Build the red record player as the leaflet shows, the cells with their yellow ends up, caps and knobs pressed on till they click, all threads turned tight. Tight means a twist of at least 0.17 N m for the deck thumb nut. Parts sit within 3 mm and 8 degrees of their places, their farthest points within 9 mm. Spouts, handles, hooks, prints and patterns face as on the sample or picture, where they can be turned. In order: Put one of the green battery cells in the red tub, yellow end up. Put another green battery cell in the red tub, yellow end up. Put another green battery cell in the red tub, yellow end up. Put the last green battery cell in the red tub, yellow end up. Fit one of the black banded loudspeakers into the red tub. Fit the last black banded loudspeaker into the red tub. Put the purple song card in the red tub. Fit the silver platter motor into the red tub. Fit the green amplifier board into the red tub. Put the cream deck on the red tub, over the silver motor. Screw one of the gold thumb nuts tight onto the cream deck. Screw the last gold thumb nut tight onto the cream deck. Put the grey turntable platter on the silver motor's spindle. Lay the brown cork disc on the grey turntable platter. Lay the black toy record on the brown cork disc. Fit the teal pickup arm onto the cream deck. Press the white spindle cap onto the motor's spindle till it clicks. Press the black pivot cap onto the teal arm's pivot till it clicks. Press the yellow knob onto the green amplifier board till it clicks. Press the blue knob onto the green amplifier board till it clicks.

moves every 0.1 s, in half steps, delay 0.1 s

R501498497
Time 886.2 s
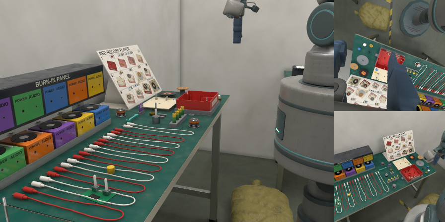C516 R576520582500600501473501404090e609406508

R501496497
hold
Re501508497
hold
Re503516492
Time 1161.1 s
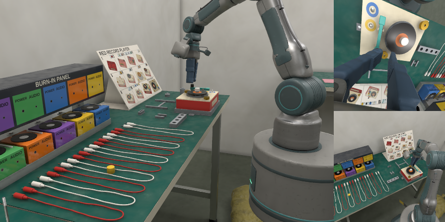C516 R524564586493598482461481410019e584467529

R454496391502520499500
R454498389502520499500
R454496391500520500500
R454498391500520500500
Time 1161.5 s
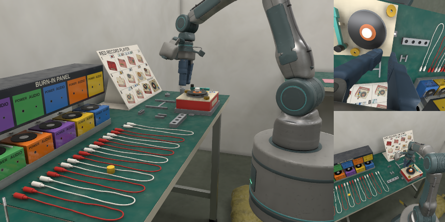C516 R515564564492598484449483416019e585463518

R454498391500520500500
R454498389500520500500
R453496392500520500500
R454498391500518500500
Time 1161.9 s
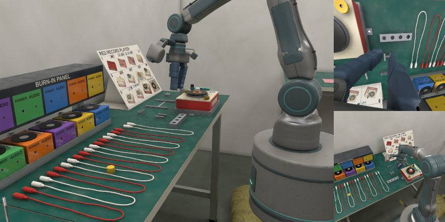C516 R505564542491599486437484424019e586461509

R454498391500518500500
R454498391502520499500
R453498392502520499500
R453498392500520500500
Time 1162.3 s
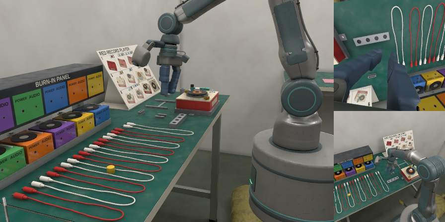C516 R495564520490599489427486433019e585460502

R453498392500520500500
R453496394500520500500
R453498392500520500500
R453498392500520500500
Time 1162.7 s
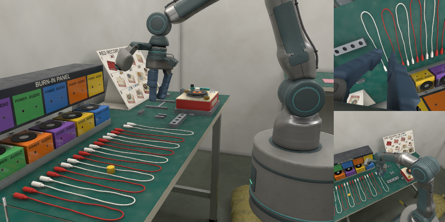C516 R485564499490599492418487444019e580461496

R453500394500518500500
R453498394500518500500
R455498393500520500500
R455498393500520500500
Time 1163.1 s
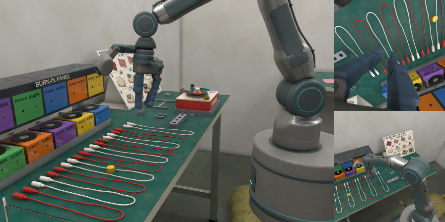C516 R477564479490599494412488454019e572464490

R453498394500520500500
R454498396500520500500
R454502396500520500500
R455508397500520500500
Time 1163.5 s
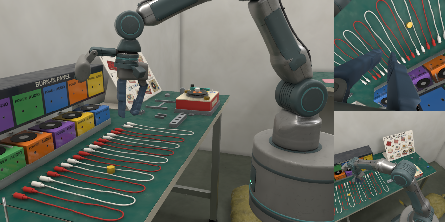C516 R467564457490599496406489468019e562470481

R458526400500518500500
R463548412500516500500
R474568435500512500500
R484576461
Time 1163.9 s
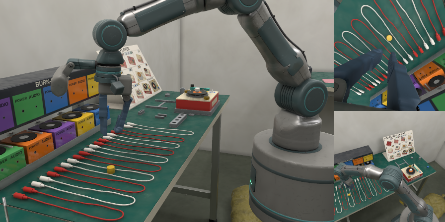C516 R457571435491600499402491481019e550480470

R493566483498502501500
R499548496
R503530501
R503518501
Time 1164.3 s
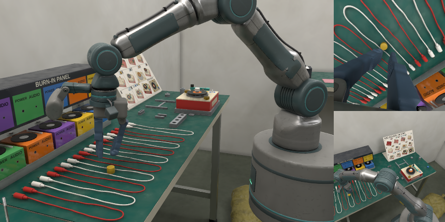C516 R455584431491600499402491483019e545486466

hold
hold
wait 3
R503498503
R504498505
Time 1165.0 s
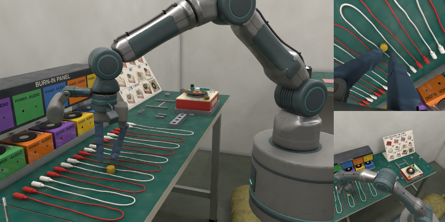C516 R455586431491600498402490483019e544487466

hold
hold
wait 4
R504500499500502500514
R507504495
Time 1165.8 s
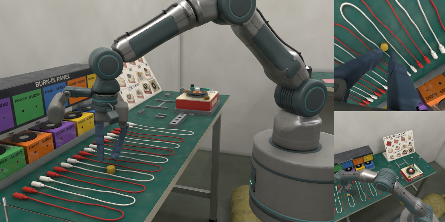C516 R456586432491600498402490483019e544487466

R508514493
R507522495
R507528497
R506526500
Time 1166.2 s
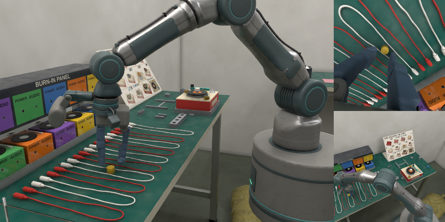C516 R456589430491600499402491484033e544487465

R507516501
hold
hold
hold
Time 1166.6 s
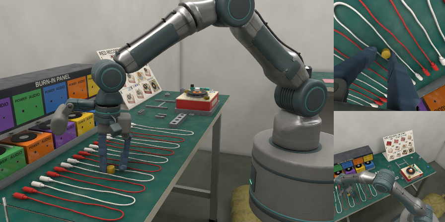C516 R457593430491600498402491484033e543488464

hold
R503496501501500502468
hold
hold
hold
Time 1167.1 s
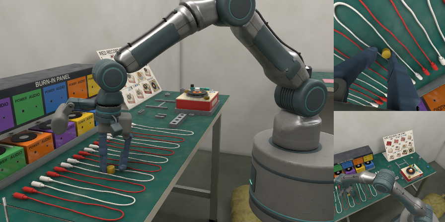C516 R457593430490599499402490484023e543488464

hold
hold
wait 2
R501482502
R501466502
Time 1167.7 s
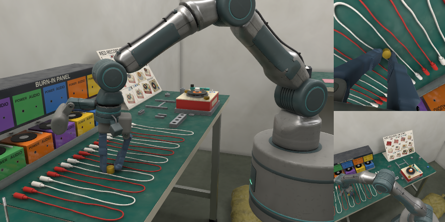C516 R457593430490599499402490484019e543488464

R506442510
R513430523
R526424548
R540434572
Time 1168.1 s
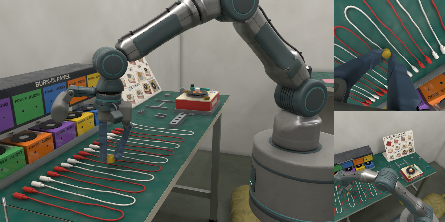C516 R458584432490599499402490484019e547484467

R548454593
R553472600
R551486602501500497500
R553488601
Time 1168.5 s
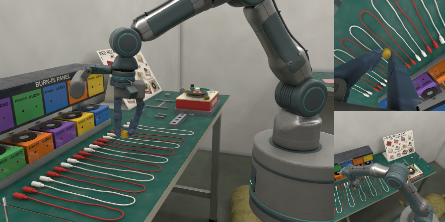C516 R467574449489599498402489484019e558473476

R552490604
R554490603
R554492603
R553492601
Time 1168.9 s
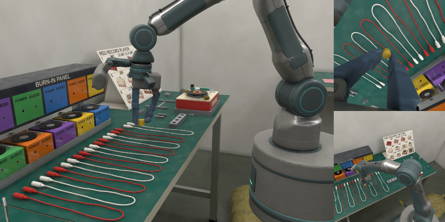C516 R477572470490599498402490484019e568466485

R551492602
R552490604
R552490604
R554492603
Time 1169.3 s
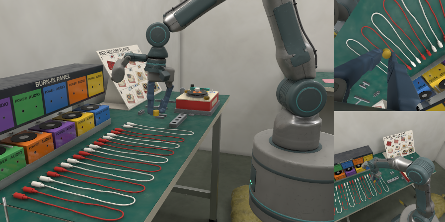C516 R487571490490599498402490484019e578462492

R553492601
R551492602
R551490602
R551492602
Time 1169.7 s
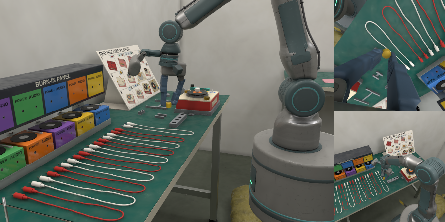C516 R497570509490599498402490484019e586460497

R551492602
R551492602502500499500
R551492602
R551490602
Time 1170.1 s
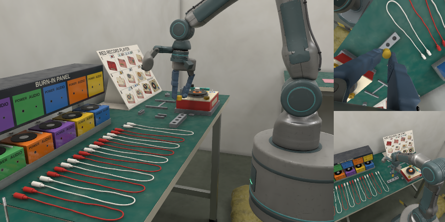C516 R508569532490599498402490484019e592459501

R551492602
R551492602
R551492602
R551490602
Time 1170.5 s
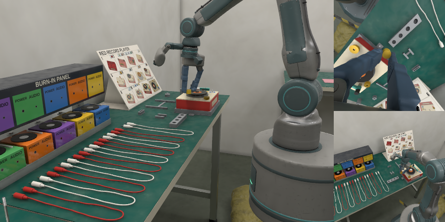C516 R519568553490599499402490484019e594459505

R550490603
R550492603
R549494601
R547494596
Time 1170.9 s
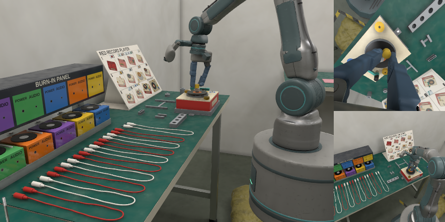C516 R530566574490599499402490484019e594460512

R543494586
R537496576
R527498558
R521502541
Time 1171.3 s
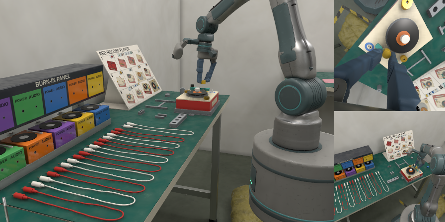C516 R538566592490600499402490484019e593462521

R514502525
R510504513
hold
hold
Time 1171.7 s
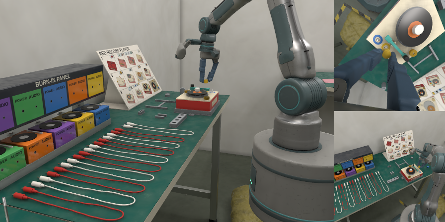C516 R542567598491600499402491484019e593463524

hold
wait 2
R500498496
hold
R500498496
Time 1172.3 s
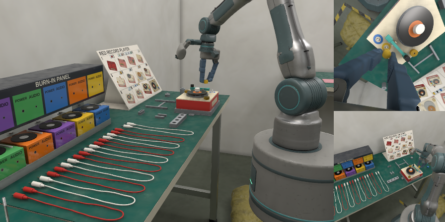C516 R542567598491600500402491484019e593463524

hold
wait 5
R501510497499500503500
R499520498497500503500
R501528497
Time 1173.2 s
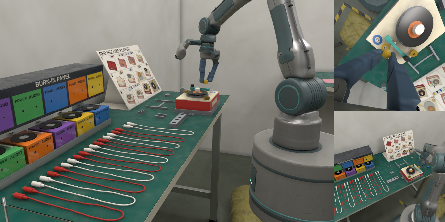C516 R541568598490600499402490484019e593463525

R502524499
R501518497
R501510497
R501506497
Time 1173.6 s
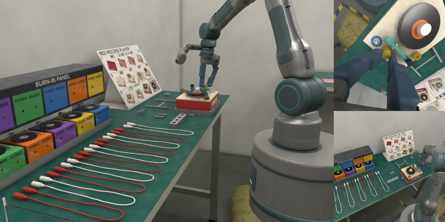C516 R541573598489599498402489484019e591464527

R501506497
R502506499
R501508497
R501512497
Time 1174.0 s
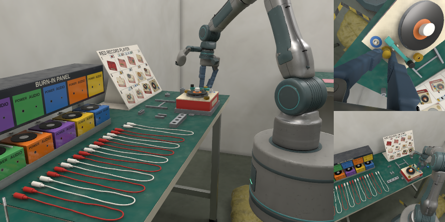C516 R541575598489599498402489484019e591465528

R501516497
R501522497
R501528497
R501530497
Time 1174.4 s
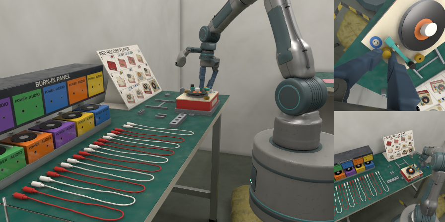C516 R541576598489599498402489484019e590465529

R501532497
hold
R501530497
R501520497
R501510497
R501504497
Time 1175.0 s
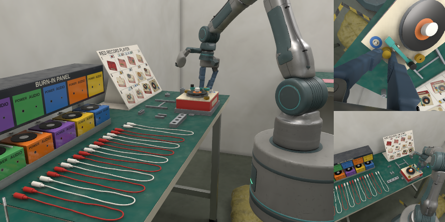C516 R541576598490599498402490484018e590465529

R501500497
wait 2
R501500497501500502514
hold
R499500496
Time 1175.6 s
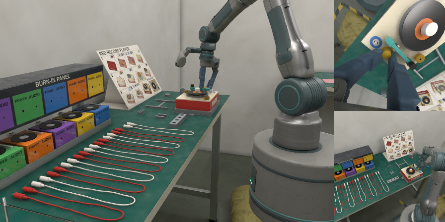C516 R541576598490599498402490484019e591465528

hold
hold
hold
R502494499
R502482499
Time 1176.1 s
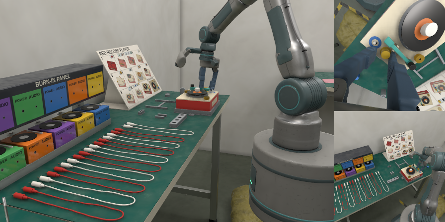C516 R541576598489599498402489484033e591465528

R503466501500498500500
R507450512500496500500
R514442531500492500500
R525456563500484500500
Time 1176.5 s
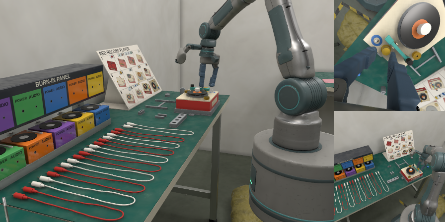C516 R541571599489599498402489482033e592464527

R536476589500476500500
R543496603499472498500
R543506603502472499500
R540526596502472499500
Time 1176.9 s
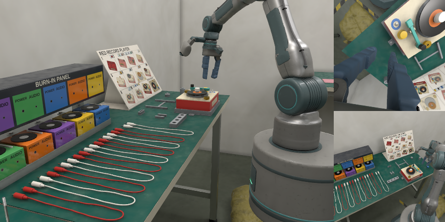C516 R548565615490599496406489468033e592468537

R537546587502476499500
R527566562502482499500
R517572538502490499500
R508562514502496499500
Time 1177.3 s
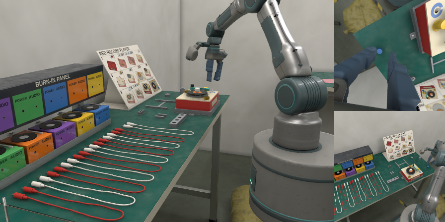C516 R555574633491599495413490453033e591478552

R503546503
R501528497
R501518497
hold
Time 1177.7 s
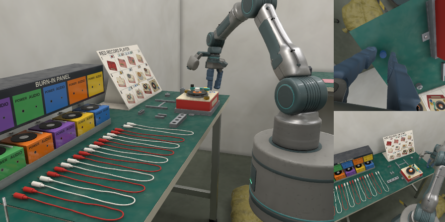C516 R556585635492600495413490451033e590482556

hold
hold
hold
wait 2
R501506497
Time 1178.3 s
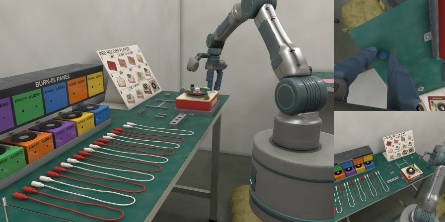C516 R556586636492600495413490451033e590482557

R500514496
R500526496
R501530497
R504526499
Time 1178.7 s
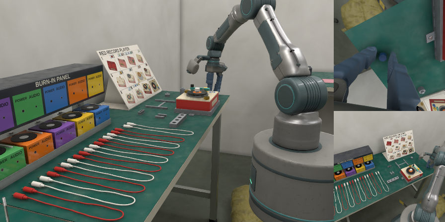C516 R556590635492600495413490451033e590483557

R504516500
R504504500
hold
hold
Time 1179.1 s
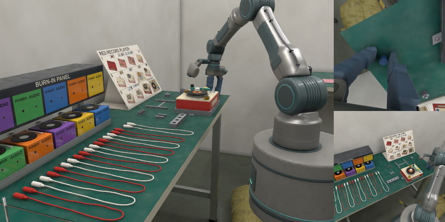C516 R556593636492600495413490451033e589484559

hold
R502498499500500500467
hold
hold
hold
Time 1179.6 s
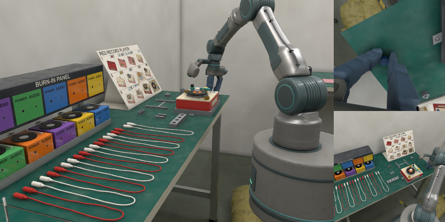C516 R557593636492600495413490451019e589484559

hold
hold
R501486491500496500500
R501476480500490500500
R499464460502478499500
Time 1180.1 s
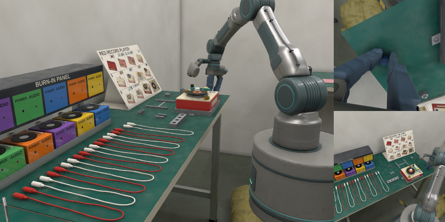C516 R557592635492600495414490450019e590484559

R498460441502466499500
R498452423502454499500
R500448414500448500500
R498444408498446501500
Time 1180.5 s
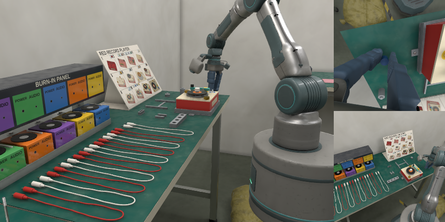C516 R556584623494600495430492429019e590476549

R497442406497446499500
R497444406497446499500
R499446410497446499500
R500452420498452501500
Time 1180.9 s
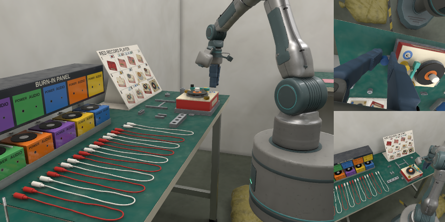C516 R555573604496600493462492408019e593467534

R499458434498460501500
R499472449498472501500
R499482464497480499500
R500494478497488499500
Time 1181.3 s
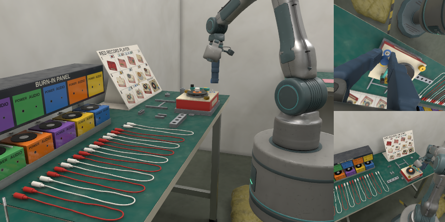C516 R555566592498600492486492401019e596462522

R502502488
R502504495
hold
hold
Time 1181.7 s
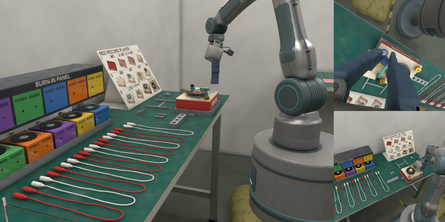C516 R555567590499600491490491401019e596461521

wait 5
R501510497498498501500
R504522499496498500500
R504528499496500500500
R502524499
R501516497
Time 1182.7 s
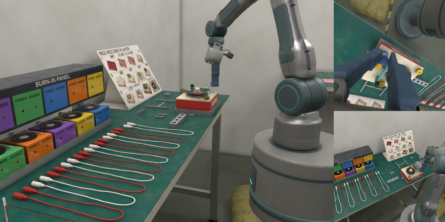C516 R555571590499599488491488401019e595463524

R501510497
R501506497
R501506497
R501508497
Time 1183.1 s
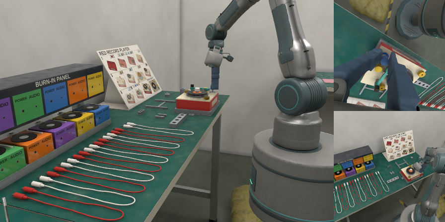C516 R555574590499599488491488401019e595463525

R501510497
R501512497
R501514497
R501520497
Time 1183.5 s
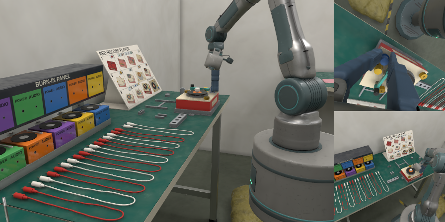C516 R555576590499599489491488401019e594463526

R501524497
R501526497
R501530497
hold
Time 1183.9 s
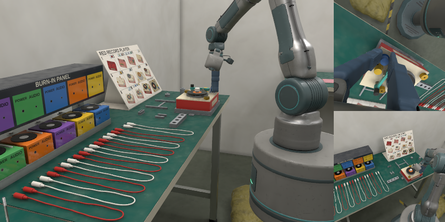C516 R555576590498599490491490401019e594463526

R501528497
R501518497
R503508497
R503502497
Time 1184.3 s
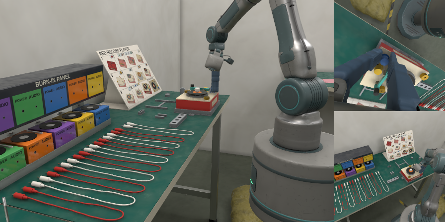C516 R555576590498600490491490401019e594463526

R503498497
hold
R500498496
hold
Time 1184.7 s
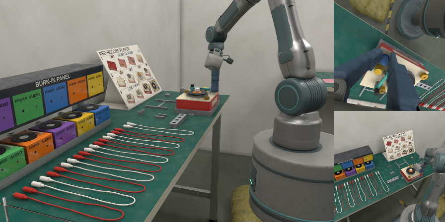C516 R555576591499599489491489401019e594463526

hold
hold
R503498497499500498510
R502498495499500498504
hold
